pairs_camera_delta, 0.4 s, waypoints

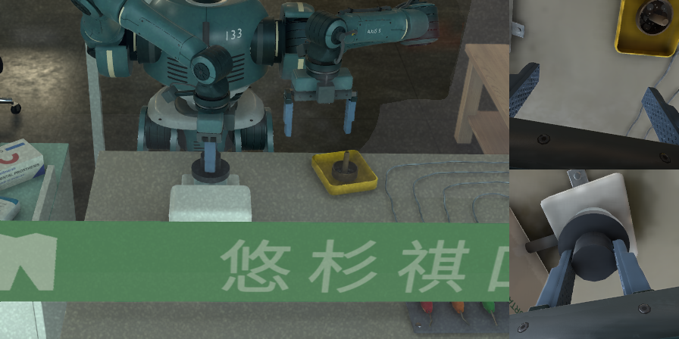R -86 -21 1686, -4 83 56, 4 -56 83, 40. L 126 -83 1685, -3 85 53, 99 -5 14, 110. Base. Camera 1032, 4 -83 -56

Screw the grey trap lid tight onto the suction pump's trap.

R: position x=-1 y=-1 z=-1 grip=+15 | L: position x=+0 y=+0 z=+0 | base forward=+0 left=+0 turn_left=+0.0
